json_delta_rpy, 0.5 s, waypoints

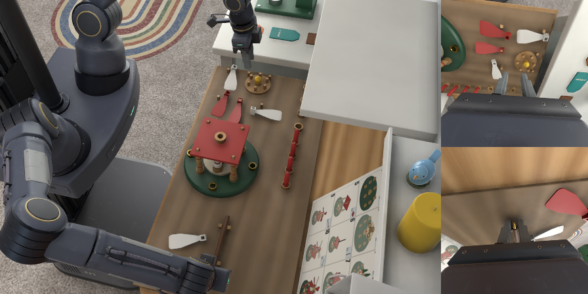R 518 -327 28, 1 42 -91, -100 2 0, 16. L 474 280 156, 14 0 -99, 0 100 0, 28. Base. Camera 672 -711 1106, -17 56 -81, 97 25 -3

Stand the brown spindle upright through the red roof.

{"right": {"position": {"x": 1.0, "y": 0.5, "z": 16.0}, "grip": 0.00}, "base": {"forward": -0.1, "left": 0.0, "turn_left": 0.0}}
